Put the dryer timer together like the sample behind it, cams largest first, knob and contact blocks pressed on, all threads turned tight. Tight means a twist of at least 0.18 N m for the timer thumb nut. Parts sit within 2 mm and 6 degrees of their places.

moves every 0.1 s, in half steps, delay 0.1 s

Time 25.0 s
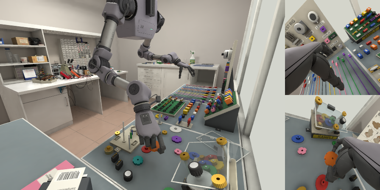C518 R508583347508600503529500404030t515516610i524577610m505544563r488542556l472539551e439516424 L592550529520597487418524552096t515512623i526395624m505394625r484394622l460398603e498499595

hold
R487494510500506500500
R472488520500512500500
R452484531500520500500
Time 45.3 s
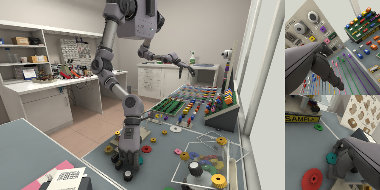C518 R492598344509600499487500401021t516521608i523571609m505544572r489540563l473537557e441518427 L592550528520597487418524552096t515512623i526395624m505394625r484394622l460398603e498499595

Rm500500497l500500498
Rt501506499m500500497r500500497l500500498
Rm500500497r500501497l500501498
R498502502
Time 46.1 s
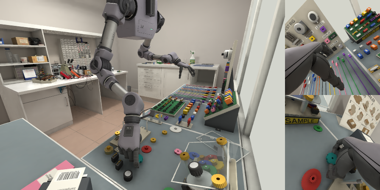C518 R491593344509600499487500401021t515522608i523571610m505544565r488541557l473539552e437516426 L592550529520597487418524552096t515512623i526395624m505394625r484394622l460398603e498499595

R498428502
R497438506
R490454517500502500500
R482472529
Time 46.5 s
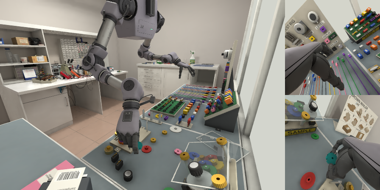C518 R491579345509600498487500401021t515522608i523571610m505545563r488542556l472539552e430513424 L592550528520597487418524552096t515512623i526395624m505394625r484394622l460398603e498499595

R468484549502504500500
R460492562502506498500
R453496573500508498500
R453496575500508500500
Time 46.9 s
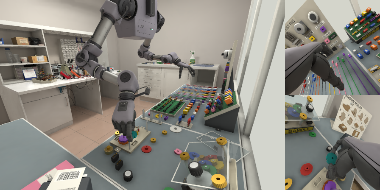C518 R484575357509600498483500402021t515522608i523571610m505545563r488542556l472539552e418507432 L592550528520597487418524552096t515512623i526395624m505394625r484394622l460398603e498499595

R462496561500506500500
R471500544
R481508527502502500500
R492514513
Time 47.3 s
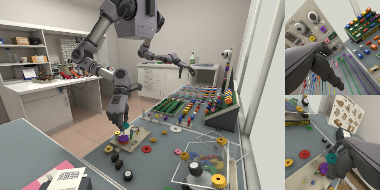C518 R476574368509600497479499402021t515522608i523571610m505545563r488542556l472539552e412504438 L592550529520597487418524552096t515512623i526395624m505394625r484394622l460398603e498499595

R499510506
R500504502
hold
hold
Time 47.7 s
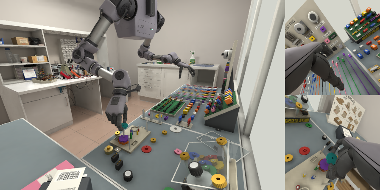C518 R475576370509600498478500402021t515522608i523571610m505545563r488542556l472539552e412504441 L592550529520597487418524552096t515512623i526395624m505394625r484394622l460398603e498499595

hold
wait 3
R500504500
R500506500
R500506500
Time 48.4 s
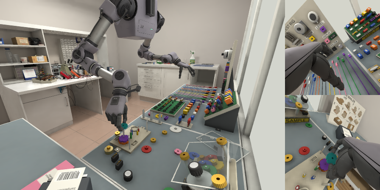C518 R475577370509600498478500402021t515522608i523571610m505545563r488542556l472539552e412504441 L592550529520597487418524552096t515512623i526395624m505394625r484394622l460398603e498499595

R500508500498500500500
R500510500
R500510500
hold
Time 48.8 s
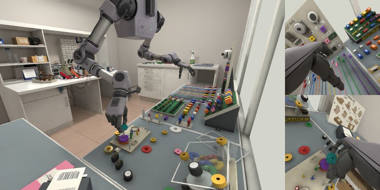C518 R475578370509600498478500402021t515522608i523571610m505545563r488542556l472539552e413505442 L592550529520597487418524552096t515512623i526395624m505394625r484394622l460398603e498499595

hold
hold
R500514500
R500528500
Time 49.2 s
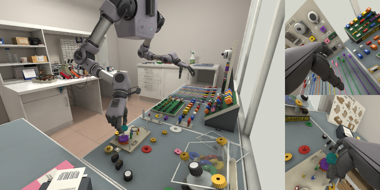C518 R475579370509600497479499402021t515522608i523571610m505545563r488542556l472539552e413505442 L592550529520597487418524552096t515512623i526395624m505394625r484394622l460398603e498499595

R500536500
R500536500
R500534500
R500528500t501504499i500495498l500501499
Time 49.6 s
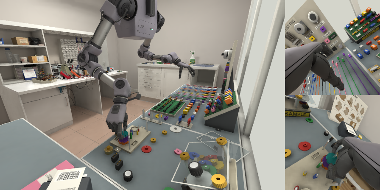C518 R475588370509600498478500402021t515522608i523571610m505545563r488542556l472539552e417509444 L592550529520597487418524552096t515512623i526395624m505394625r484394622l460398603e498499595

R500516500t500501500i500498500l500501500
R500506500t500499500i500501500l500499500
Rl500499501
Rt500499500i500501500
